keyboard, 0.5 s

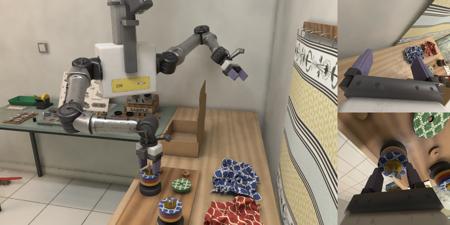R -83 582 964, 0 100 -1, 81 0 -59, 57. L 372 324 1428, 54 55 -64, -66 -20 -73, 94. Base. Camera 706, 0 34 94, 100 1 0

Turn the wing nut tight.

R> a1 r3 w1 q56
